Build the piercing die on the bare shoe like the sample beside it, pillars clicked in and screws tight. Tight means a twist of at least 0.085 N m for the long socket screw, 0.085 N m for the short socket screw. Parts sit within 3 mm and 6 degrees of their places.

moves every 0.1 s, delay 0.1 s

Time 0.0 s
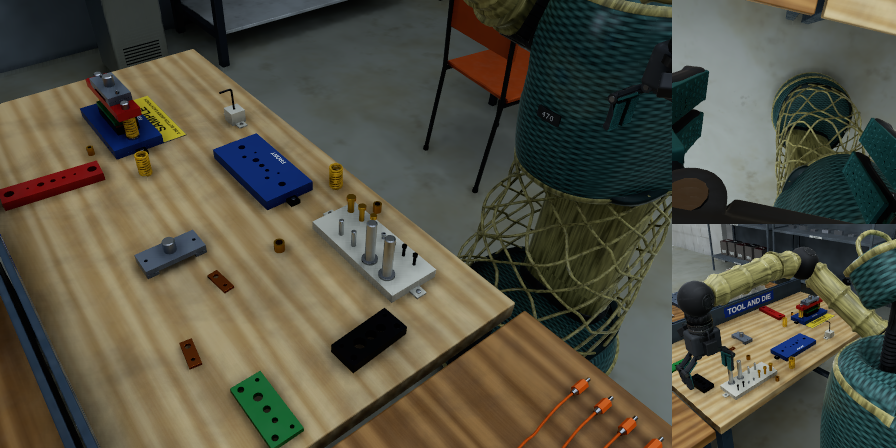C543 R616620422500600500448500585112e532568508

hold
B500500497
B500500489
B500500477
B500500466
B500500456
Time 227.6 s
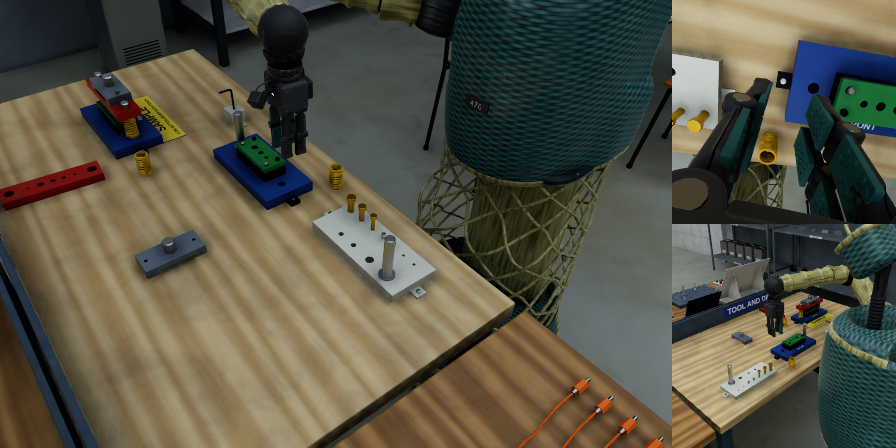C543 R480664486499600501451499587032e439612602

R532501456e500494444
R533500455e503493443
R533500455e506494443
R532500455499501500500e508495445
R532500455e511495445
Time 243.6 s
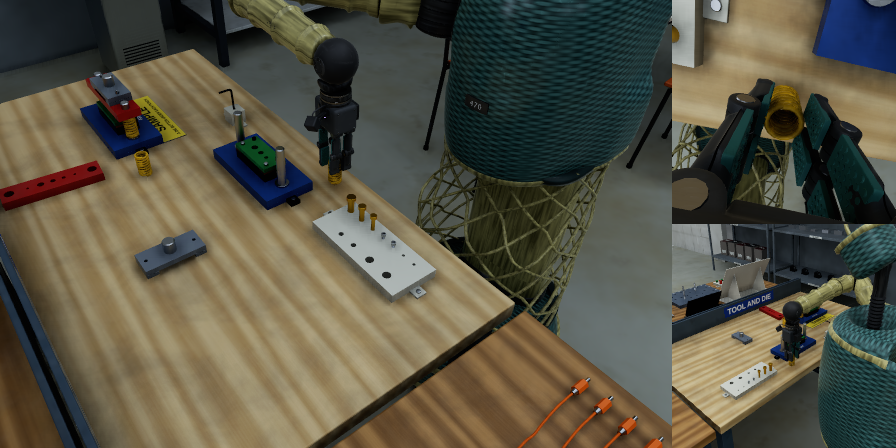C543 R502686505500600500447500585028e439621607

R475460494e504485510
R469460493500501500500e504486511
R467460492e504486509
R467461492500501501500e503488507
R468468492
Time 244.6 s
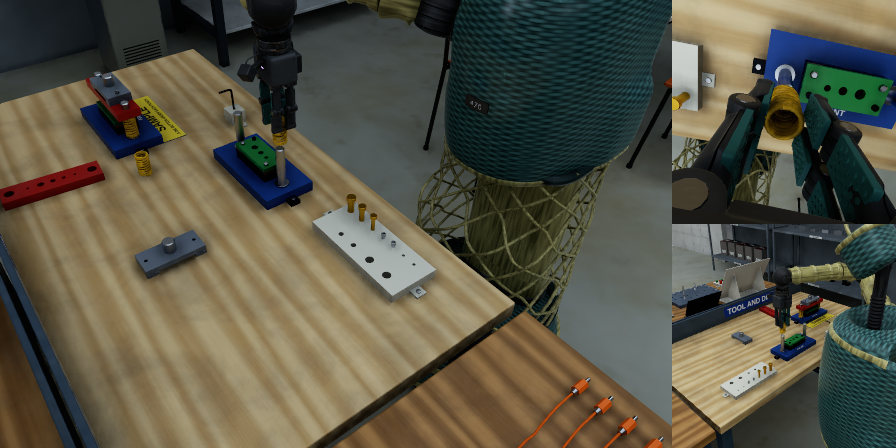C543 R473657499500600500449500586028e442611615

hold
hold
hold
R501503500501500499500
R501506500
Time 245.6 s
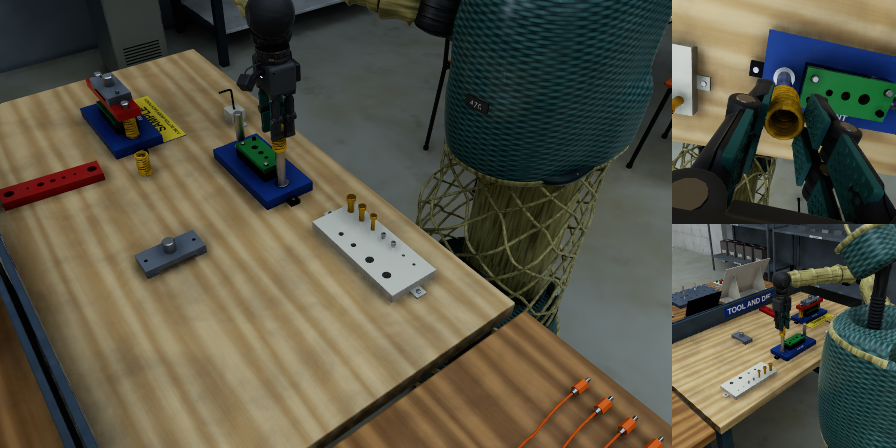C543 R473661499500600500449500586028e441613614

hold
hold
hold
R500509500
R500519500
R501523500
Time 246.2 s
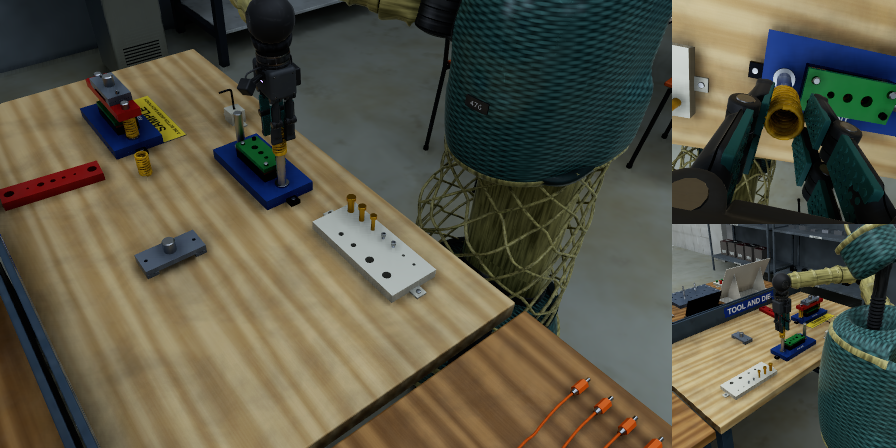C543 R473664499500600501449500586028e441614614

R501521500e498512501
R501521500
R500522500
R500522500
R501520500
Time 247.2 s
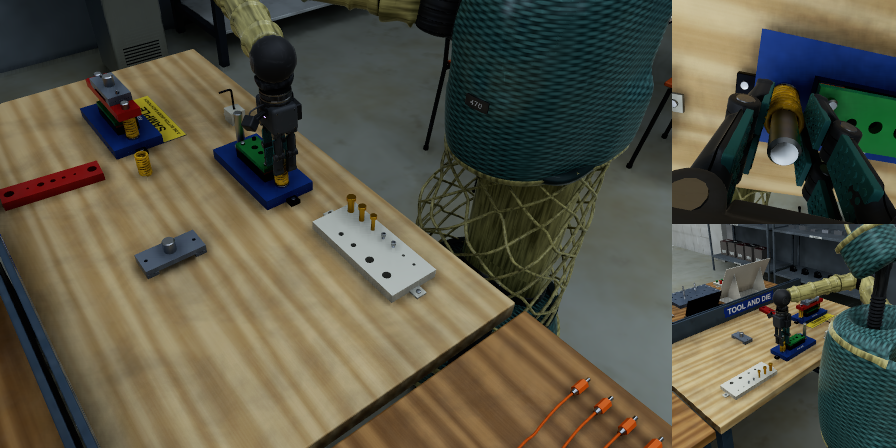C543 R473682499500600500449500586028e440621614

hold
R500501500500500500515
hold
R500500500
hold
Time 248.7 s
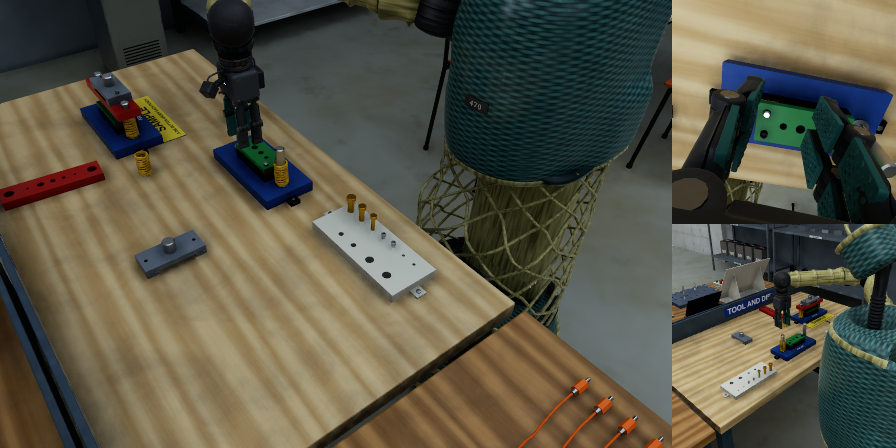C543 R452667503501600500449501586043e442617621

R447511509e502508510
R446511509e501507506
R446512510e501506505
R447512510e500505501
R447512509e499505498
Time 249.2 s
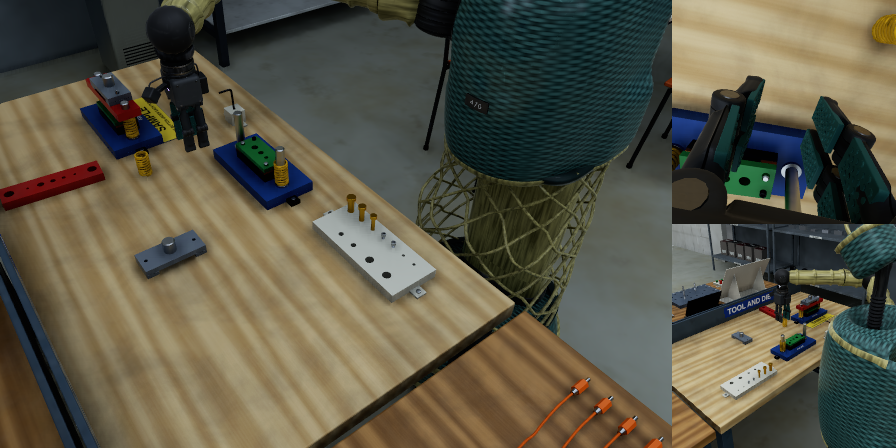C543 R422673508501600500449501586043e444621626

R448511509e499504498
R449511509e498505495
R455510508
R462509506
R471506504500501502500
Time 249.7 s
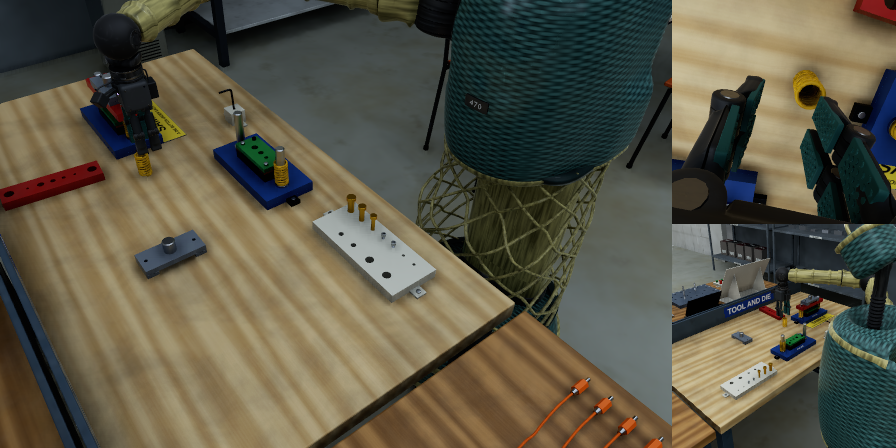C543 R396679513501600500449501586043e443624624

R479504503
R489502501
hold
hold
hold
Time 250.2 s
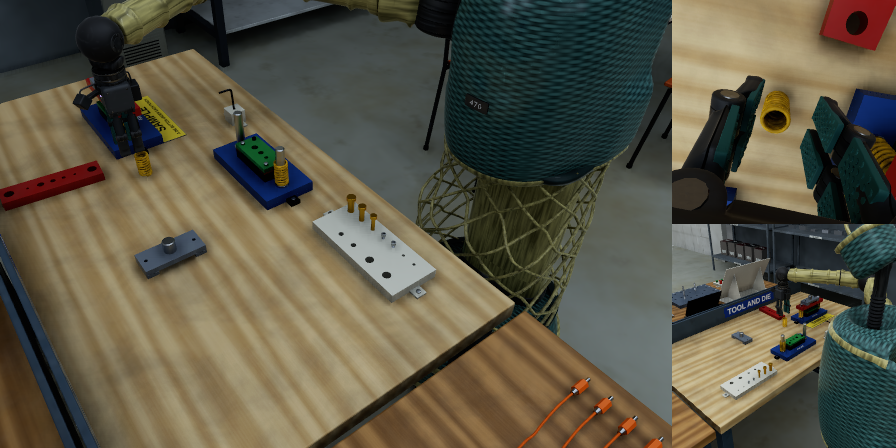C543 R388680515500600500450500587043e442624622

hold
hold
hold
R502499499
hold
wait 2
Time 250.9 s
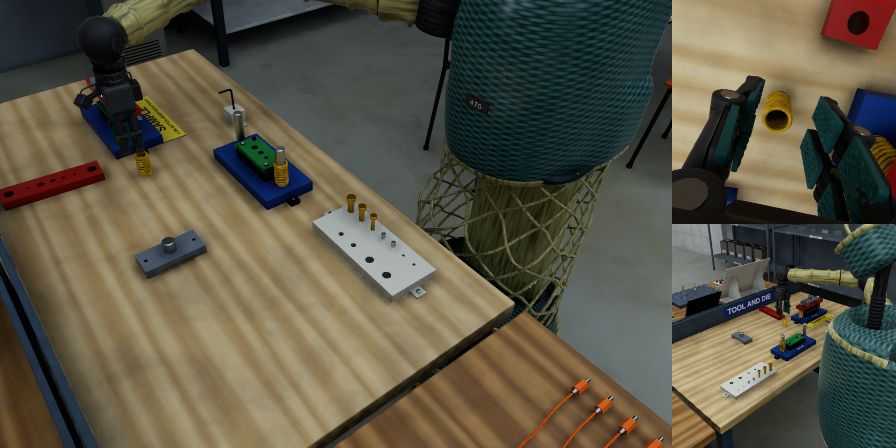C543 R388680514500600500450500587043e442624622

R506506503
R512512505
R511516505e501509506
R506517503
R503516501
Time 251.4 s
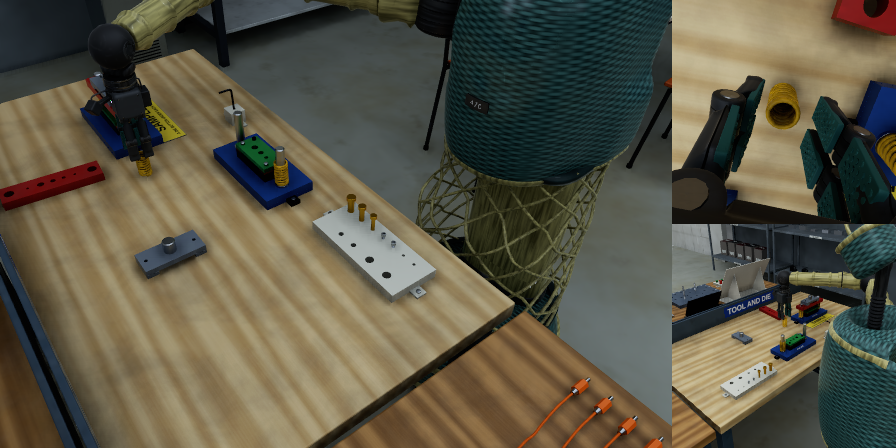C543 R392686516500600500450500587043e443625625

R501511500
R501506500
hold
R501499499
hold
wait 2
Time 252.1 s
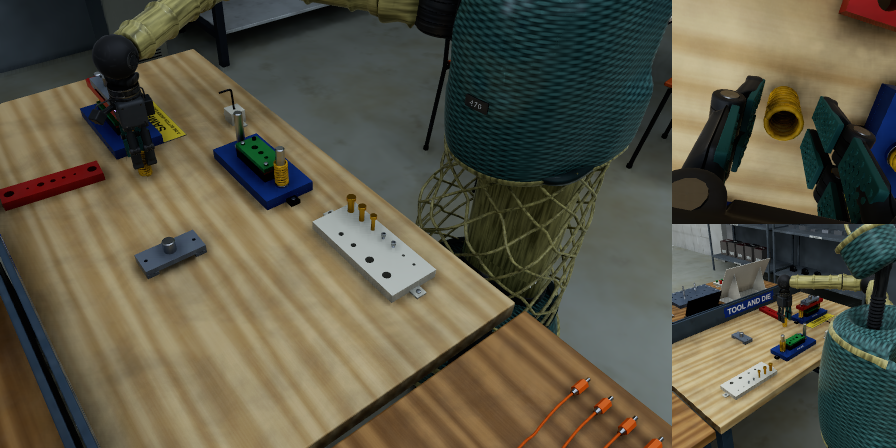C543 R392690516500600500450500587043e443627626

R501500500500500500460
R501500500500500500460
R501499500501500500460
R500499500501500500472
R500499499
hold
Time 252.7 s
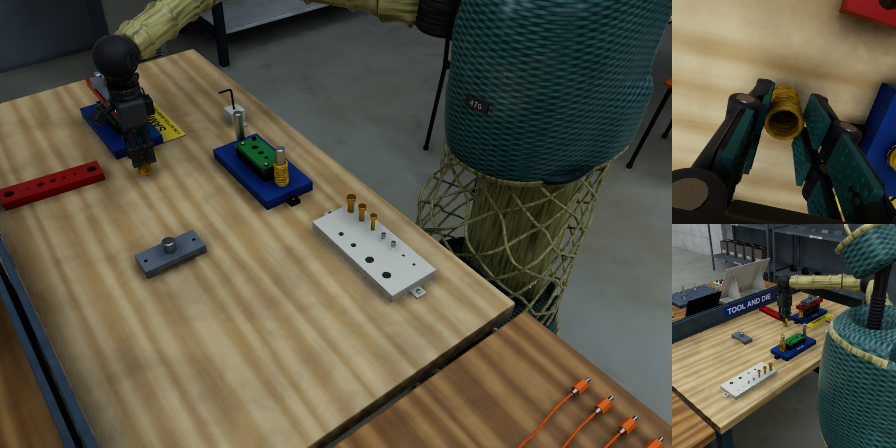C543 R392690516500600500450500587028e443627625

R502492500
R504480501
R512471503
R524469507e505495514
R534470511
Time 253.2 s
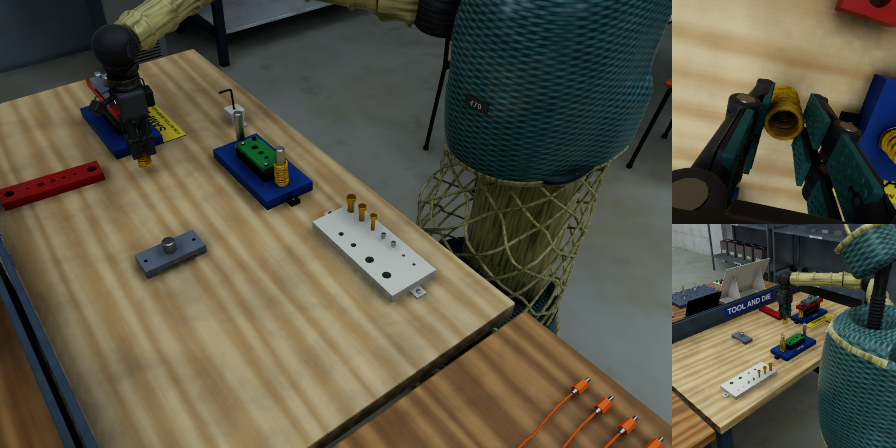C543 R393685517500600500450500587028e444624627

R539473514500500499500
R543474514
R544475514
R544475515e510498522
R544475515e510499521
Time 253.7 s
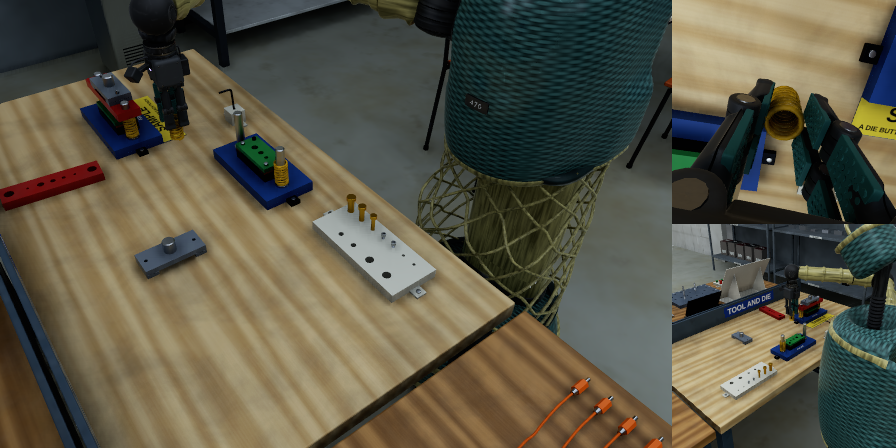C543 R415669524499600500450500587028e449621639

R544476515e509499518
R543476514
R540481512
R535486511
R526495509
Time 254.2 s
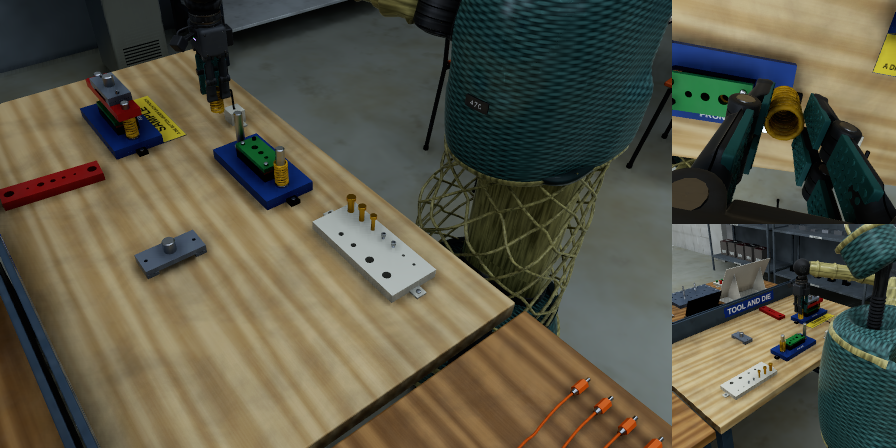C543 R438656532499600500450499587028e454620649

R517505505
R508509502500500499500
R503506500
R501501500
hold
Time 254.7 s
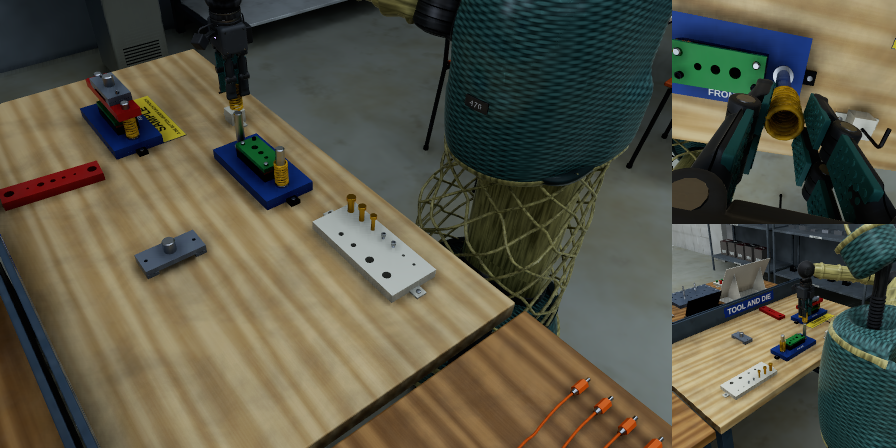C543 R446658534500600500450500587028e456621652

hold
R501501499
R501504499
R501505499
R501505500
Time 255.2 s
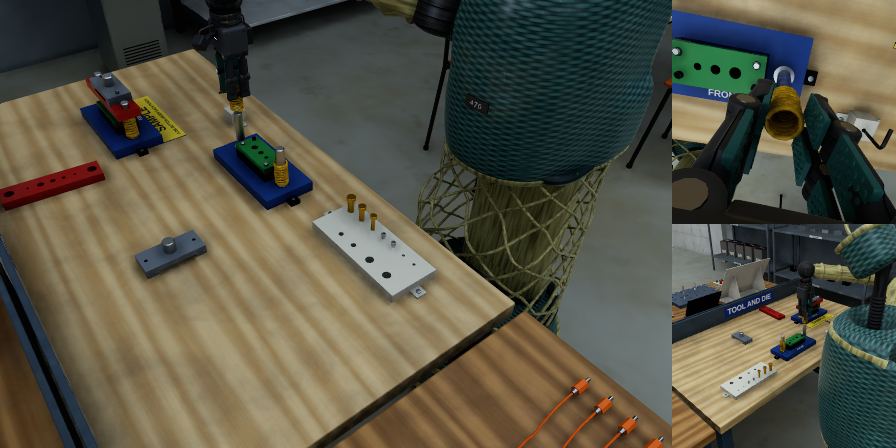C543 R446659534500600500450500587028e456621652

R501504500
R500504500
hold
R501501499
hold
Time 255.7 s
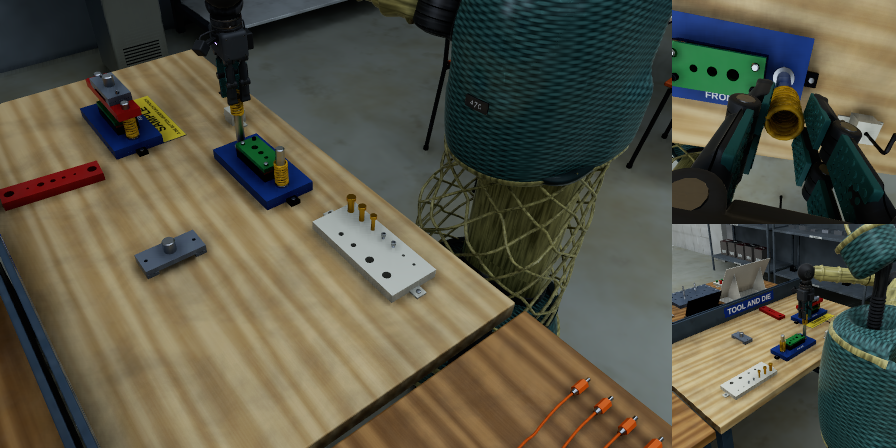C543 R446661534500600500450500587028e456622653

hold
R500508500
R500518500
R501522500
R501522500
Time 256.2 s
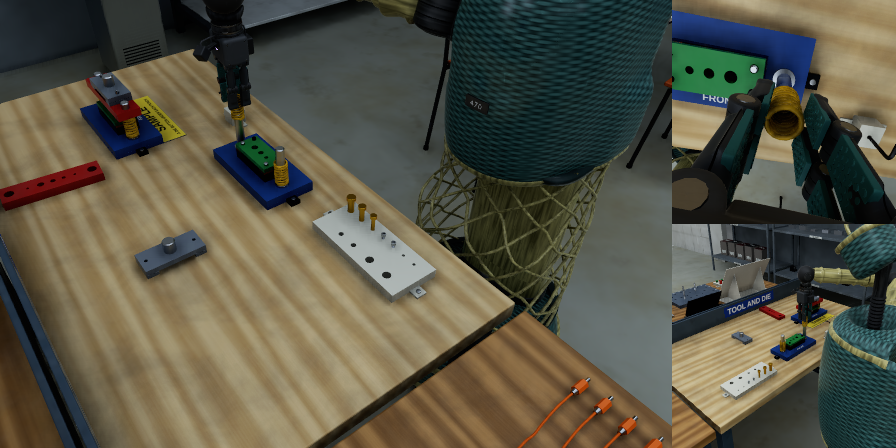C543 R446665534500600500450500587028e456622653

R501521500e500510500
R501521500e500510500
R500522500
R500519500
R501513500
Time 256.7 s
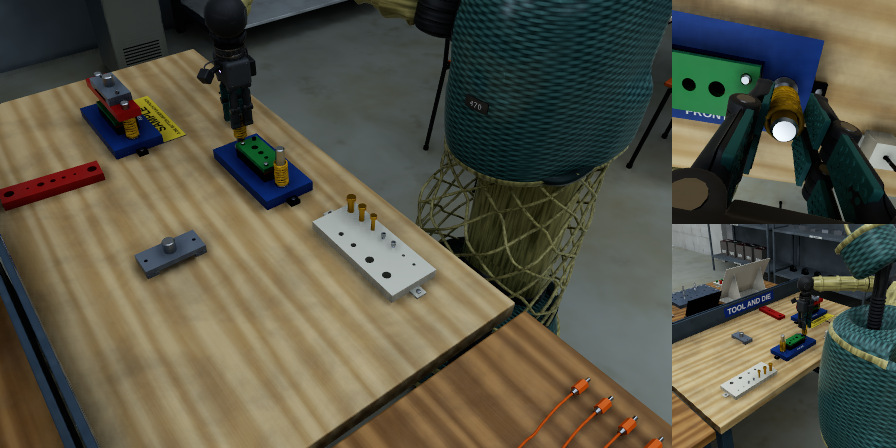C543 R446677534500600500450500586028e456626654

R501507499
R500504499
R500503500
hold
R501500500
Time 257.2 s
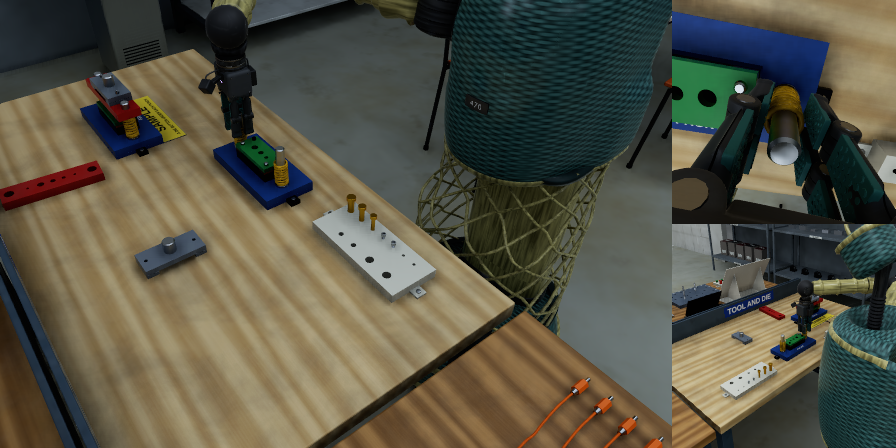C543 R446682534500600500450500587028e456627654

hold
hold
R501499500500500500540
R501499500500500500540
R500499499500500500538
R500500499
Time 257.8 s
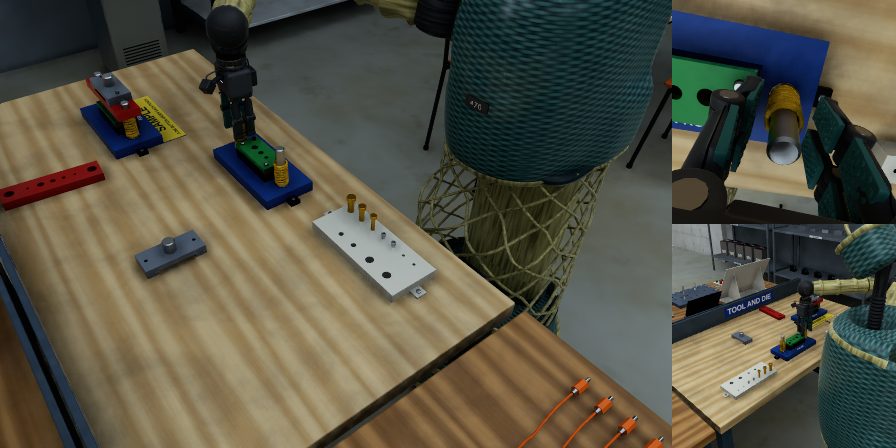C543 R447682534500600500450500587056e456627654

R500498500
R501487500
R501473499
R499462498
R493459497
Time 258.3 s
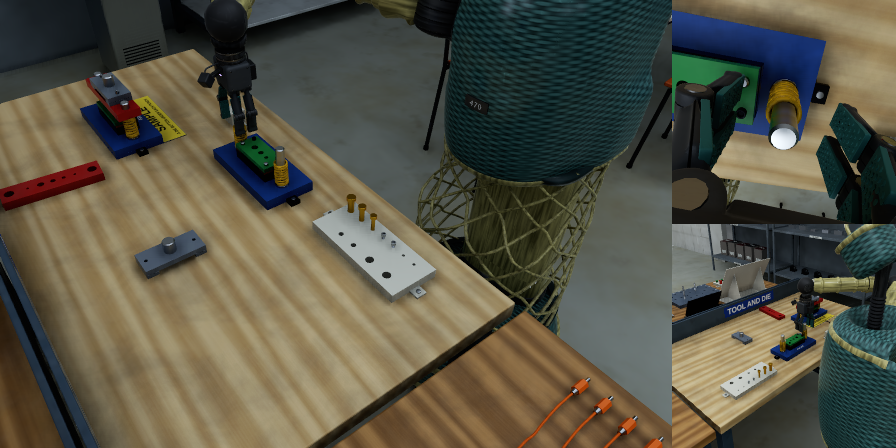C543 R446677534500600500450500587072e456626654

R477470493
R461483488e490497482
R453493485
R451498484
R451499484
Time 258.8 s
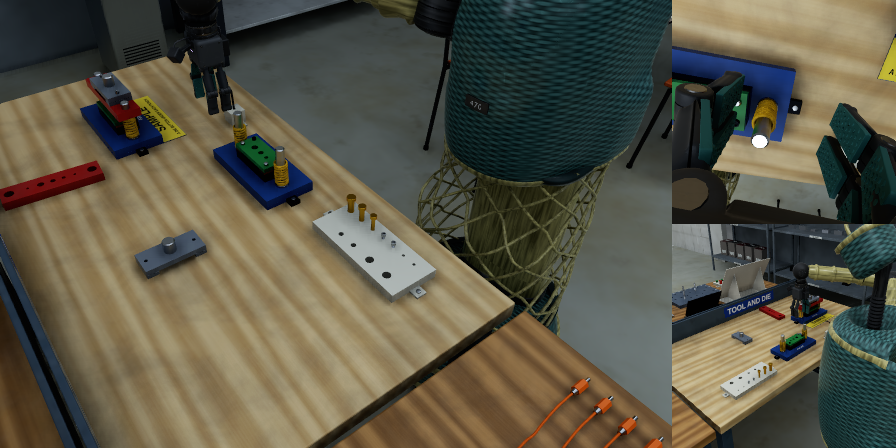C543 R432663530501600500450500586072e453622647

R451499484
R450500484e489498475
R449500485e488499471
R450500485e489498471
R450499484e489498469
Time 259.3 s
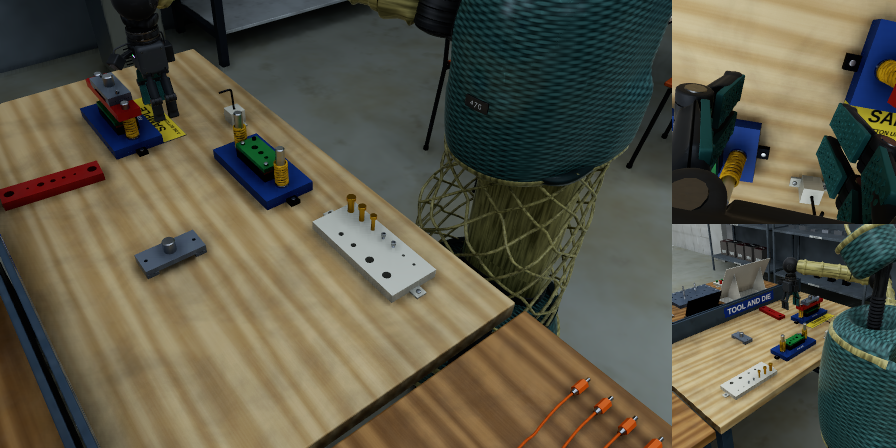C543 R404663522502600500450501587072e446620633

R451500484
R451503484
R452510485
R454517486e492504466
R455523486e492510464
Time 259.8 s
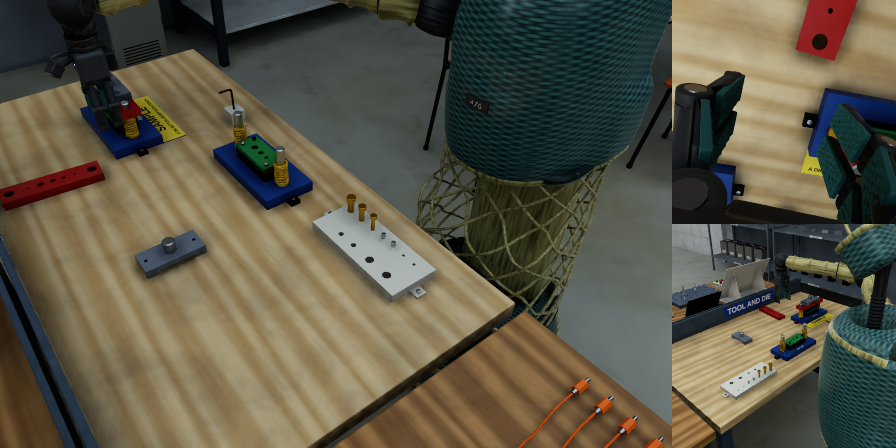C543 R378664514502600500450501586072e441618615

R457526486e493512463
R458526487500499502500
R460524487
R465521489
R471519490
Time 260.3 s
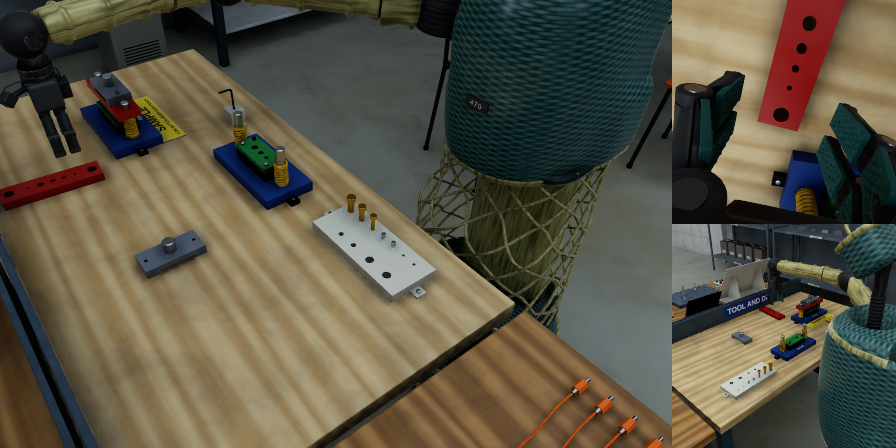C543 R354676507502600500449501586072e437623593

R477514493
R484510495
R491506497
Re500504497
hold
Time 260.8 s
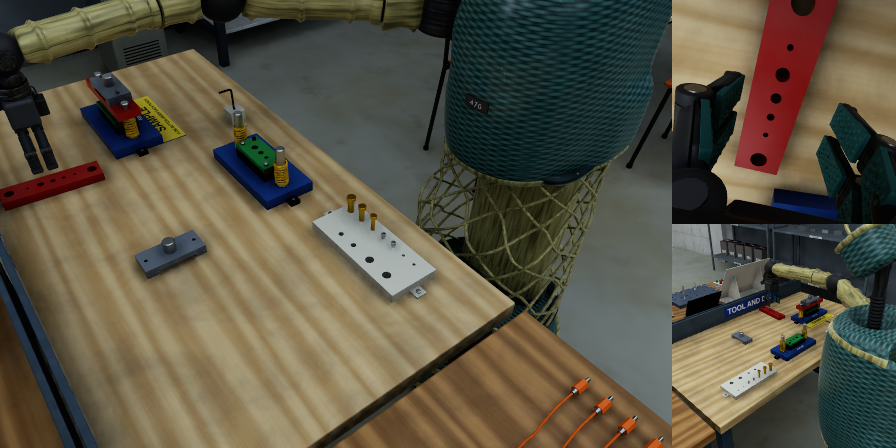C543 R343683503501600500449501586072e437625579

hold
hold
hold
R503511498
R505523497
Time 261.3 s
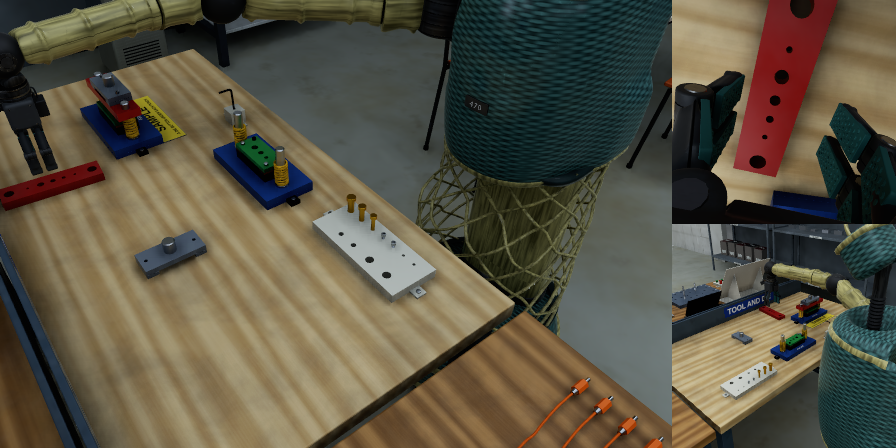C543 R343683503500600500449500586072e437626579

R505529496501499500500
R503527497e500515500
R503521498
R501516500
R501508500
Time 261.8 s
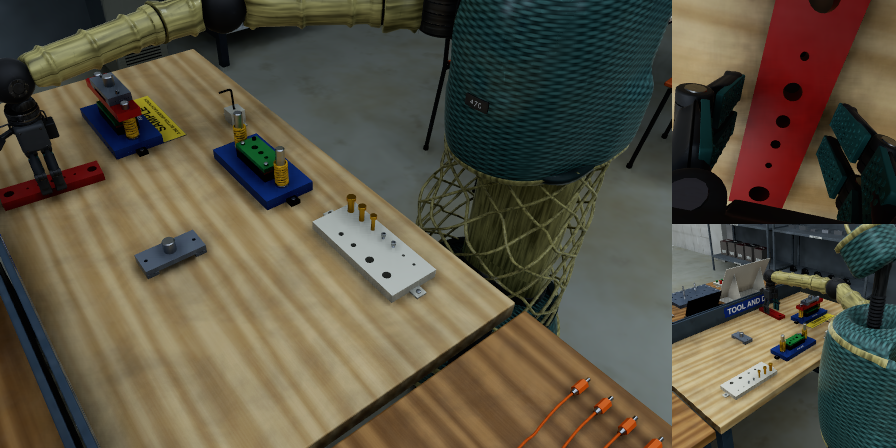C543 R344696502500600501448500586072e436632579

R501502500
hold
hold
hold
hold
R501499499500499500460
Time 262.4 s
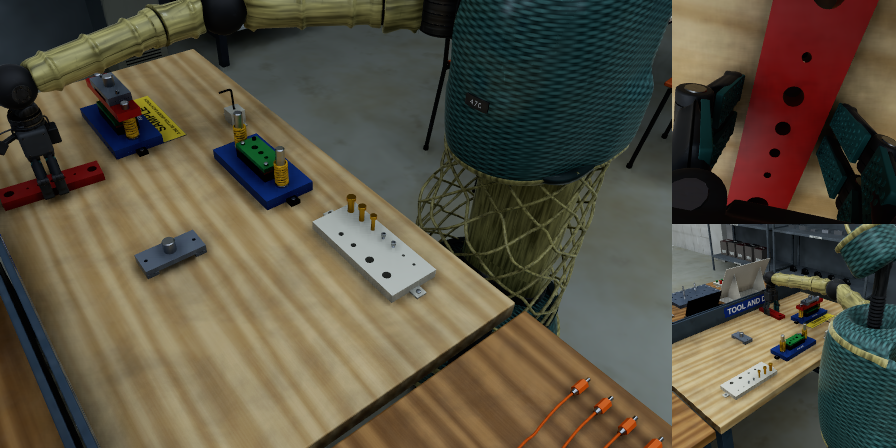C543 R344699502500600500448500586072e436633579

R501499499500499500460
R500499500500500500460
R500499500500500500490
R501492500500500500490
R503478500500500500490
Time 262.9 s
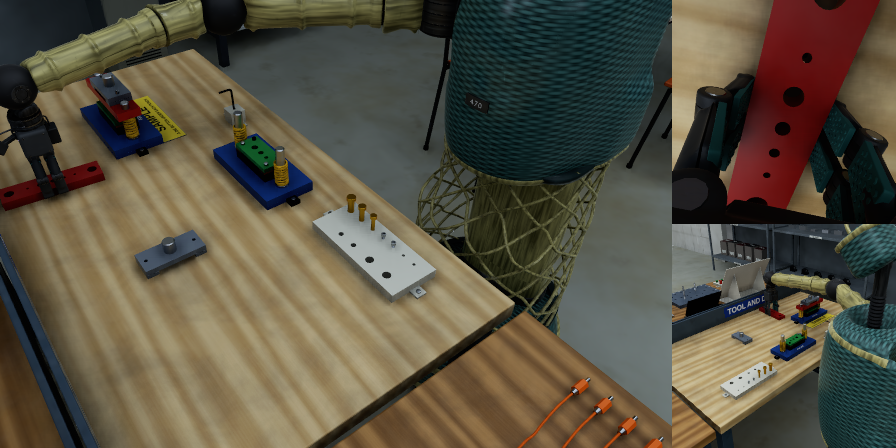C543 R344699502500600500448500585056e436633579

R510463501500504501500
R520452502499510501500e499480524
R528450503499515500500e501481530
R531452504500517499500e503482530
R533453503500518499500
